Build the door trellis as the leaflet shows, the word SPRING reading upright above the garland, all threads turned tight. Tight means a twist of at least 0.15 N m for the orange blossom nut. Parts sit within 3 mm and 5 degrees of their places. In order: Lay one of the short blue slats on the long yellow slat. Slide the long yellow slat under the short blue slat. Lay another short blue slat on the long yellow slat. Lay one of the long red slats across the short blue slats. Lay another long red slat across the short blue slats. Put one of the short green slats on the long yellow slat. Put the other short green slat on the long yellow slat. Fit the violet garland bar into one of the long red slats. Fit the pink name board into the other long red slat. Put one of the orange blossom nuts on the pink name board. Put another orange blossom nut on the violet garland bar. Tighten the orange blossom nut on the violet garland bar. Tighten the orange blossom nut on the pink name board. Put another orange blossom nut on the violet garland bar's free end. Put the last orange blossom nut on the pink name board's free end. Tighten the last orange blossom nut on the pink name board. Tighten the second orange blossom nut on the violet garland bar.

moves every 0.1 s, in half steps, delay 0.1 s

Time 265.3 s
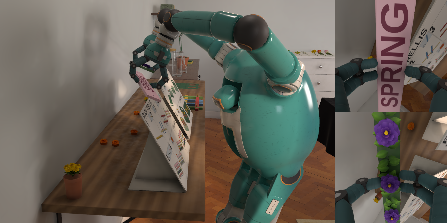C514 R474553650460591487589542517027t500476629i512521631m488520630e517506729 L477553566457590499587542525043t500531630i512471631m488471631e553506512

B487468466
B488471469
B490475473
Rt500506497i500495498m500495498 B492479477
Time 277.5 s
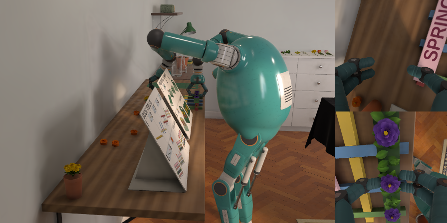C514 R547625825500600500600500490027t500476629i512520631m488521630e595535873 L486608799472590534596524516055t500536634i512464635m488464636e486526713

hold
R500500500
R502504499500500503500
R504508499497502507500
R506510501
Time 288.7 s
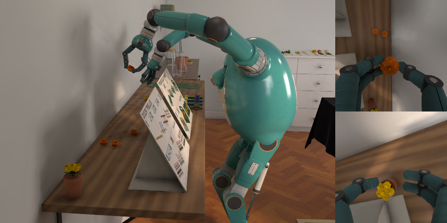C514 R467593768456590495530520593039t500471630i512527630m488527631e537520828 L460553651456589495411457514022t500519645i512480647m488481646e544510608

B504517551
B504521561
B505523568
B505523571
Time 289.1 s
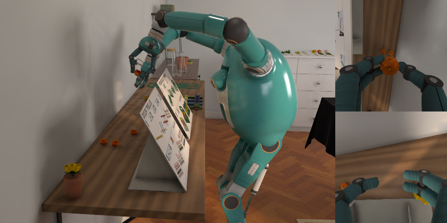C514 R459593737457590488514520597039t500471630i512527630m488527631e521520810 L472553620457589488410457500022t500519645i512480647m488481646e559510593

B504523571
B504523569
B504521563
B504518554
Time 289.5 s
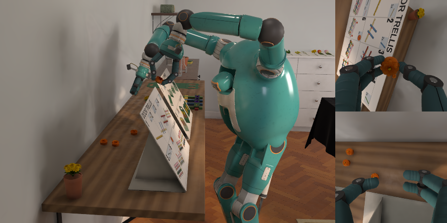C514 R457593695461590479493520598039t500471630i512527630m488527631e501520780 L494553583460589480412456480022t500519645i512480647m488481646e586510576

B503514542
B502509529
B501504515
hold
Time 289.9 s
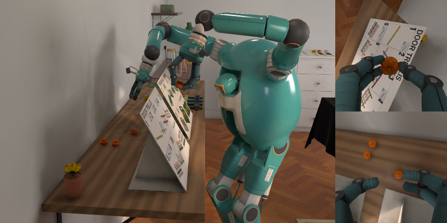C514 R460593673464590475482520596039t500471630i512527630m488527631e493520759 L510553566463589475415456470022t500519645i512480647m488481646e604510569

hold
hold
hold
hold
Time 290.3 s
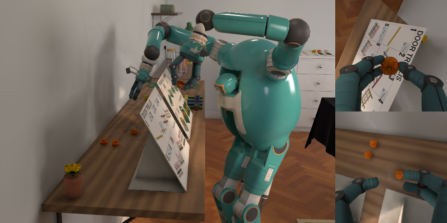C514 R460593673464590475482520596039t500471630i512527630m488527631e492520758 L510553566463589475415457470022t500519645i512480647m488481646e605510569

hold
hold
Ri500501501 Li500508497
Rt500494507i500507507m500507507
Rt500479515i500521515m500522515
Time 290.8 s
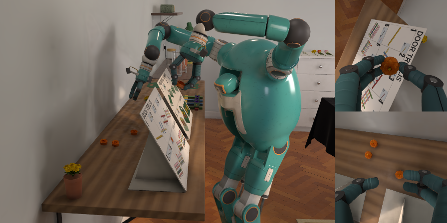C514 R460593673464590475482520596040t500471630i512528631m488528631e492520758 L510553566463589475415457470022t500520645i512481646m488481646e605510569

Rt500463516i500532516m500532516
Rt500465509i500534509m500534509
Rt500477502
Rt500487498i500513499m500513499
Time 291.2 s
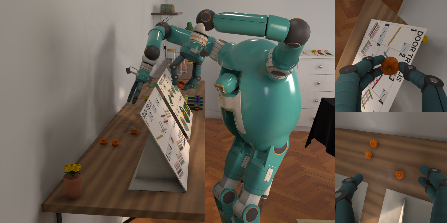C514 R460593673464590475482520596113t500434647i512564648m488564648e492520758 L510553566463589475415457470022t500520645i512481646m488481646e605510569

Ri500507499m500507499
hold
R500504500501502498500t500505500i500495500m500495500
R500516500502510490500t500513500i500488500m500488500
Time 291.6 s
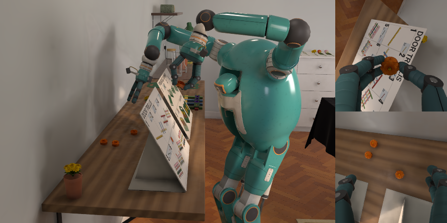C514 R460593673464590475482520596126t500425645i512574646m488574647e492520758 L510553566463589475415457470022t500520645i512481646m488481646e605510569

R500534500505518480500t500513500i500488500m500489500
R500556500507530470500t500510500i500489500m500490500 Lt500490497i500508497m500508497
R500572500512540464500t500506500i500489500m500490500
R498576499515544461500t500505500i500489500m500489500
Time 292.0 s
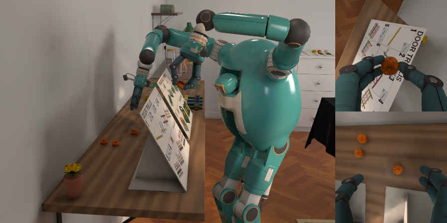C514 R460602673477596484503517598102t500440646i512559647m488559647e491524753 L510553566463589475415457470021t500520645i512481646m488481646e605510569

R500570500516542465500t500505500i500489500m500490500
R500556500514534473500t500506500i500489500m500490500
R500536500510522483500t500507500i500489500m500489500
R500518500505510494500t500508500i500488500m500489500
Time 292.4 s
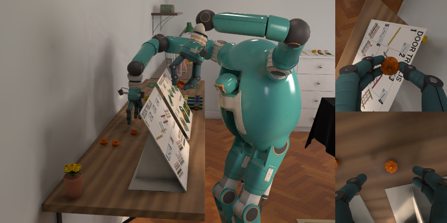C514 R461616673498600498533502595083t500446646i512545647m488547647e489534740 L510553566463589475415457470021t500520645i512481646m488481646e605510569

Rt500509500i500489500m500489500
Rt500509500i500495500m500495500
R500500500500500500500t500509500i500496500m500495500
Rt500509500m500496500
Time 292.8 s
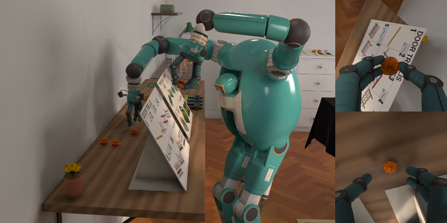C514 R461617673500600500535500594062t500457646i512535647m488536647e489536738 L510553566463589475415457470021t500520645i512481646m488481646e605510569

Rt500501499m500497499
R500502500t500506499i500493499m500493499
R500518500t500502500i500498500m500498500
R498536499t500510499i500494499m500494499
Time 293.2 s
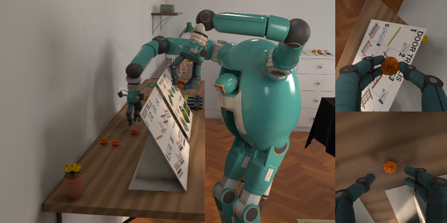C514 R461618673500600500535500594051t500463645i512531647m488531646e489536738 L510553566463589475415457470021t500520645i512481646m488481646e605510569

R499550497t500502500i500503500m500502500
R499554497t500501500i500503500
R501548498
R500534500
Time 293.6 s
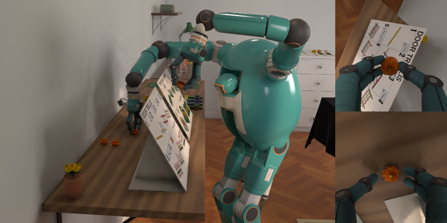C514 R460629673500600500535500594047t500467645i512532646m488531646e489542736 L510553566463590475415457470021t500520645i512481646m488481646e605510569

R500518500
hold
hold
hold
R499500502t500505500i500495500m500496500
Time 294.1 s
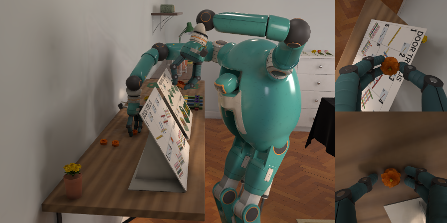C514 R460632673500600500535500594049t500467645i512533646m488532646e489545735 L510553566463589475415457470021t500520645i512481646m488481646e605510569

R499496502t500512500i500488500m500489500
R500494500m500489500
Rt500510500i500490500m500489500
Rt500510497i500492498m500493498
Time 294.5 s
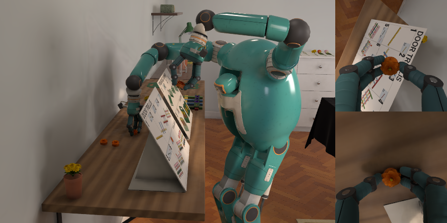C514 R460631673500600500535500594029t500477645i512523646m488523646e489545736 L510553566463590475415457470021t500520645i512481646m488481646e605510569

Rt500519492i500485495m500486495
Rt500523489i500482493m500484494
Rt500520491i500484494m500486495
Rt500519492i500483494m500485495
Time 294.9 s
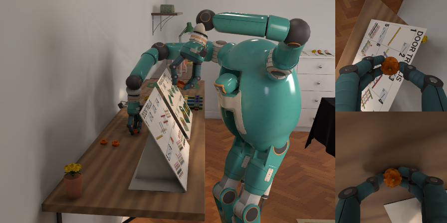C514 R460631673500600500535500594021t500482644i512520646m488520645e489544736 L510553566463589475415457470021t500520645i512481646m488481646e605510569

Rt500518493
hold
R500498500
R500482500t500518493i500485495
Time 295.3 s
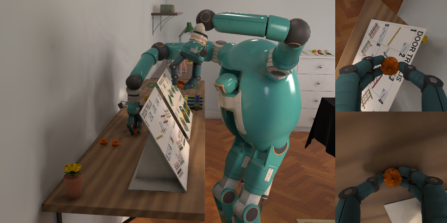C514 R460631673500600500535500594021t500481644i512520646m488519645e489544736 L510553566463589475415457470021t500520645i512481646m488481646e605510569

R500462500500498500500e501470507
R502432501496488505500t500517493m500487496
R502410501492476512500i500486495
R502396501491462520500t500516493
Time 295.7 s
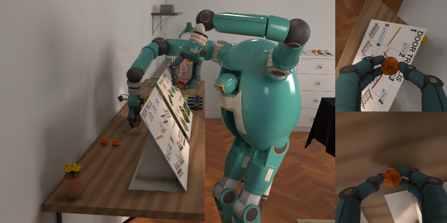C514 R461620673497600498529503596021t500481644i512520646m488519645e489538738 L510553566463589475415457470021t500520645i512481646m488481646e605510569

R504392502490450526500t500516494m500488496
R502390501491446529500
R501392503493448530500
R504396502494450532500e520444548
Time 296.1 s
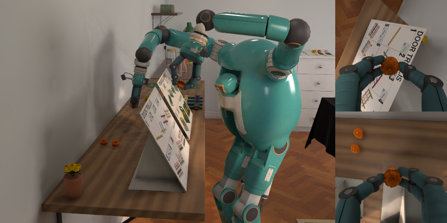C514 R461596673479597486491512599021t500481644i512520646m488519645e490524749 L510553566463589475415457470021t500520645i512481646m488481646e605510569

R504404502497454531500t500515494
R502426501500466524500i500487496
R500452500502478516500m500489497
R500476500500488509500
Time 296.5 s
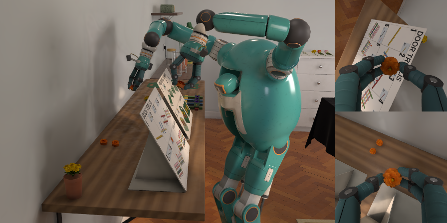C514 R461577673465591476459509591021t500481644i512520646m488519645e495514759 L510553566463589475415457470021t500520645i512481646m488481646e605510569

hold
hold
R498500499
Rt500514495
R500500500
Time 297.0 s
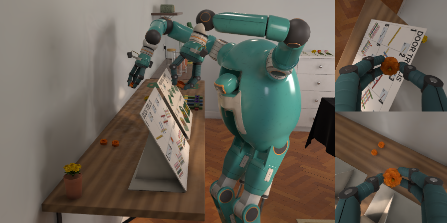C514 R461575673463590475456507590021t500481644i512520646m488520646e495513760 L510553566463589475415457470021t500520645i512481646m488481646e605510569

B497496495
Rt500514495i500488496 B493491486
Rt500513495m500490497 B488484476
Ri500489496 B483478467
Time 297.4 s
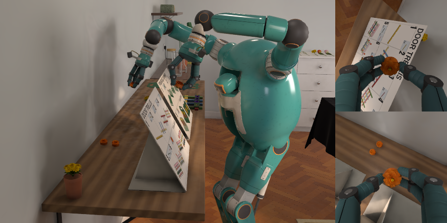C514 R461575677463590476458507590021t500481645i512520646m488519646e497513764 L508553569463590476414457471021t500520645i512481646m488481646e603510571

B479474459
B476471454
B474468450
B473467448
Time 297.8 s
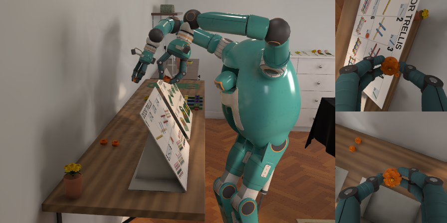C514 R463575708460590480469507595022t500481645i512520646m488519646e509513790 L497553595460590480412457482021t500520645i512481646m488481646e591510585

B473467448
B475469452
B477472456
B481476462
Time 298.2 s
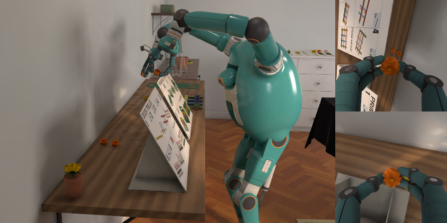C514 R472575748458590486484508598022t500481645i512520646m488519646e530513821 L488553631458590486410457496021t500520645i512481646m488481646e579510606

B485481470
B489487479
B494493489
B498497495
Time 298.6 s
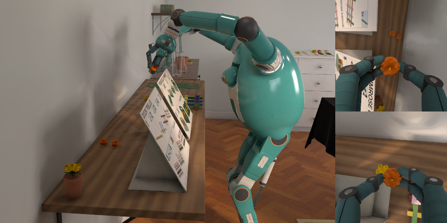C514 R480575771457590490494508599022t500481645i512520646m488519646e545513838 L485553654456589490410457505021t500520645i512481646m488481646e573510619

B499495494
B498489487
B496483478
B494477471
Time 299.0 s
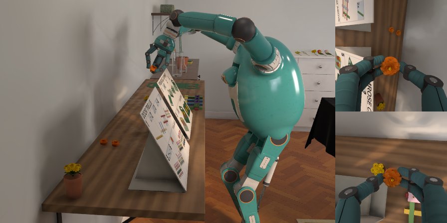C514 R481575776457590492496507600022t500481645i512520646m488519646e548513843 L483554658456590492410457507021t500520645i512481646m488481646e571510623

B493473466
B492470462
B491467459
B490465457
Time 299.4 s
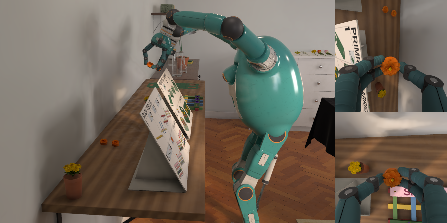C514 R489575802456590496506507600022t500481645i512520646m488519646e562513861 L479553685456590496411457516021t500520645i512481646m488481646e562510640

B490465455
B491466456
B491468459
B492470462
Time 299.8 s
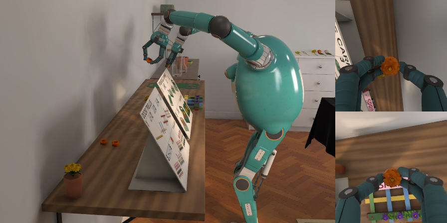C514 R503575835456590502520508598022t500481645i512520646m488519646e583513883 L477553720455589502414457528021t500520645i512481646m488481646e554510665

B493473466
B494477470
B495482477
B497488485
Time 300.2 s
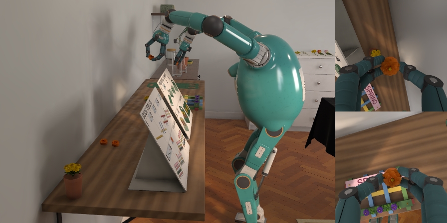C514 R516575859456590506530508595022t500481645i512520646m488519646e601513899 L479553748456590507418457537021t500520645i512481646m488481646e549510684

B499494492
hold
hold
hold
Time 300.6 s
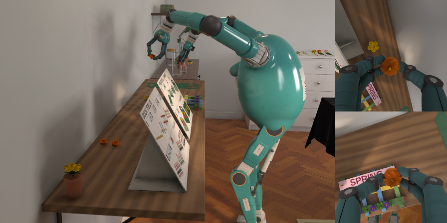C514 R521575866456590508533508594022t500481645i512520646m488519646e607513903 L480553756456589508419457539021t500520645i512481646m488481646e548510690

hold
hold
Lt500489496i500507498
hold
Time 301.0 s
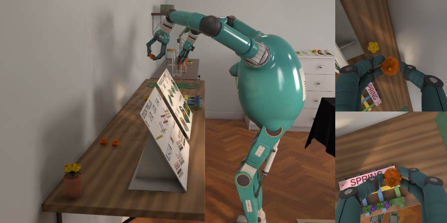C514 R521575866456590508533508594022t500481645i512520646m488519646e607513902 L479553755456589508419457539021t500520645i512481646m488481646e548510690

hold
R510512498504490494500 L509488513504496499500
R522526496508480488500 L522474528507490495500
R535544495511468483500 L536464550512482491500
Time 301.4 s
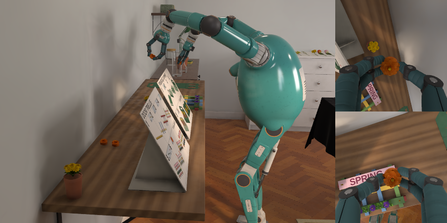C514 R521576865458590508530506595022t500481645i512520646m488519646e606513903 L480552756456590509418456538021t500519645i512481646m488481646e548509690

R544556492513456478500 L546468568517476487500
R552566491514448475500 L554496578516472481500
R554566490513444473500 L554530578513472478500
R554568490511444472500 L546562568508474477500e478502543
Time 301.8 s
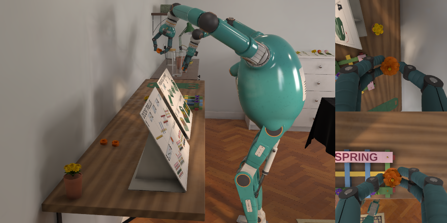C514 R531587864469595506499494600022t500481645i512520646m488519646e606517904 L490547770463592512410462519021t500519645i512481646m488481646e545506698

R553568488507444474500 L535582553507480480500e479508536
R554568490505444474500 L527594543504484481500
R552568491503444475500 L524600536502486482500
R546572491500450478500e487528501 L520602531500488483500
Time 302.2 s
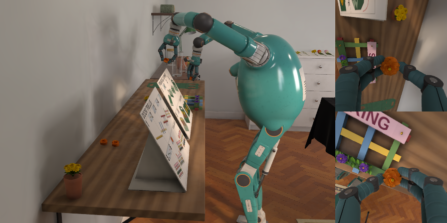C514 R543603861487599502456492590022t500481645i512520646m488519646e605523905 L498564782476596511403476501021t500519645i512481646m488481646e540508707

R539574491497458482500 L516604526498490484500
R524562495498474490500 L516604526499490485500
R508544499500490496500 L516604526499490485500
R502524499 L516604526498490484500e477544541
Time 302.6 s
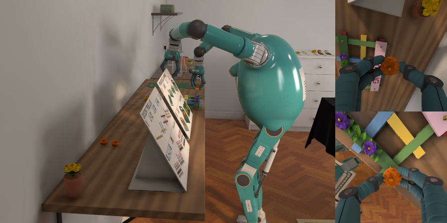C514 R552618859500600500431500572022t500481645i512520646m488519646e602530906 L503587789487599508401488493021t500519645i512481646m488481646e534516714

R500508500 L516604526499490485500e480546542
L513600523498492488500e482550541
L511594517498494490500
L506574510500496494500
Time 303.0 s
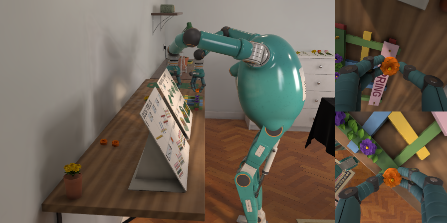C514 R552621859500600500430500571022t500481645i512520646m488519646e601532905 L507610794498600506401498486021t500519645i512481646m488481646e529527724

L503550503
L500522500
hold
hold
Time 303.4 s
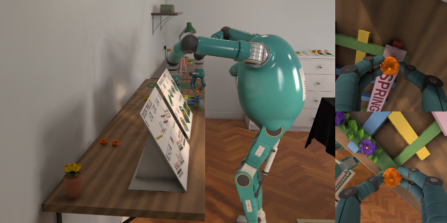C514 R552621859500600500430500572022t500481645i512520646m488519646e601532905 L508622795500600505401501484021t500519645i512481646m488481646e528534727

L500500500
hold
R499504498 L494502496
R499506498501500502500 L491504493
R499508498 L492508495
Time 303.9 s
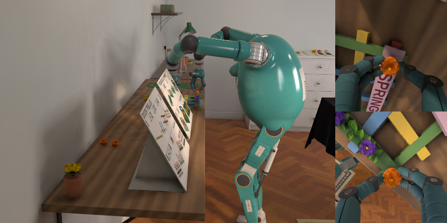C514 R552621859500600500430500572022t500481645i512520646m488519646e601532905 L507622795500600505401501484021t500519645i512481646m488481646e528534726

R500510500 L497508499
R500510500 L500508500498500501500
R500508500 L500508500
R500506500 L500508500
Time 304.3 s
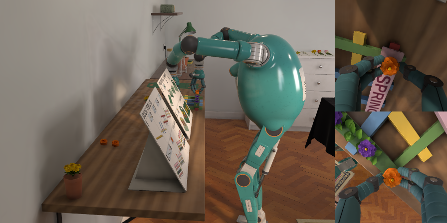C514 R552623859499600500430499572022t500481645i512520646m488519646e601533905 L506624794500600505401501484021t500519645i512481646m488481646e527535727

R500506500 L500506500
R500506500 L500504500
L500504500
R500502500
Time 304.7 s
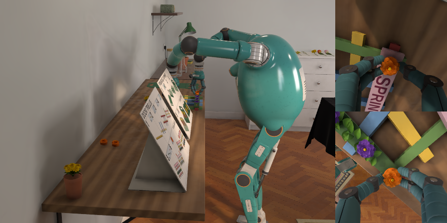C514 R552625859500600500430499572022t500481645i512520646m488519646e600534905 L506625794500600505401501484021t500519645i512481646m488481646e527536727

hold
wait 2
R500504500 L500504500
R500508500 L500508500
hold
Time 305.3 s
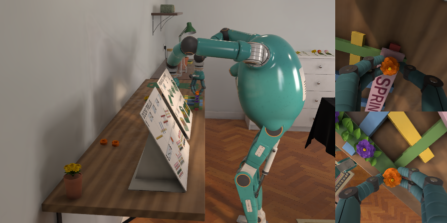C514 R552625859500600500430499572022t500481645i512520646m488519646e600534905 L506625794500600505401501484021t500519645i512481646m488481646e527536727

L500502500
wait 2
L500502500
L500504500
hold
